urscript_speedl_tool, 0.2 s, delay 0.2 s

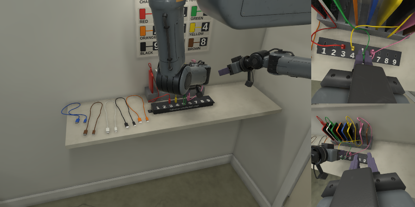R 340 510 1047, -47 59 66, 81 0 58, 26. L 156 642 1057, -13 87 48, 96 0 27, 7. Base. Camera 1514, 1 56 83, 100 -1 0

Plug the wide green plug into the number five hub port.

speedl(in_tool([0.000, 0.000, 0.000, 0.00, 0.00, 0.00]), a=5) # right
rq_move(184) # right
speedl(in_tool([-0.003, -0.001, 0.052, 0.00, 0.00, 0.00]), a=5) # left
rq_move(254) # left
set_base([0.000, 0.000, 0.00])
